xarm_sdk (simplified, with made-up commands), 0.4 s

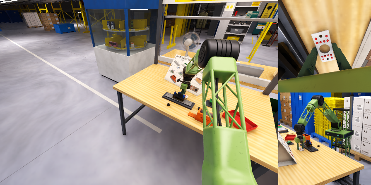R 995 153 5, 0 0 -100, 95 -30 0, 46. Base. Camera 22 226 666, 76 29 -58, 35 -93 0
arm.set_servo_cartesian([995.2, 153.5, 5.1, 179.9, -0.1, 72.4])
arm.set_gripper_position(377)
base.move(0.0, 0.0, 0.0)

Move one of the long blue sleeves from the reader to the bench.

arm.set_servo_cartesian([994.6, 153.3, 8.8, 179.8, -0.2, 72.4])
arm.set_gripper_position(441)
base.move(0.0, -0.1, 0.0)
